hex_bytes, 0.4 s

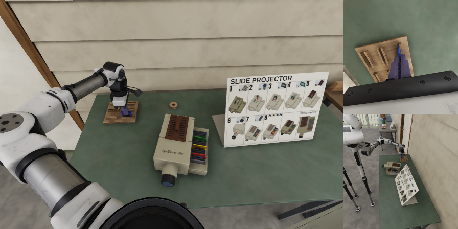R -221 562 527, -1 100 1, 4 1 -100, 3. Base. Camera 621, 0 74 67, 100 0 0

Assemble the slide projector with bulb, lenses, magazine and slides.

8017FF7AC800800800FFF800800800
